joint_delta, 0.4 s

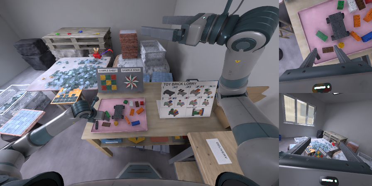R joints 65 30 -19 138 -120 77 28, 552 -60 629, 64 76 -7, 77 -64 9, 128. L joints 21 49 -39 136 -139 99 50, 457 270 80, 29 -4 -96, -13 -99 0, 75. Torso joints 807. Head 0 47. Camera 135 1 711, 68 0 -73, 0 -100 0

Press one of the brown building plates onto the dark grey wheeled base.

L499492494505492507506500
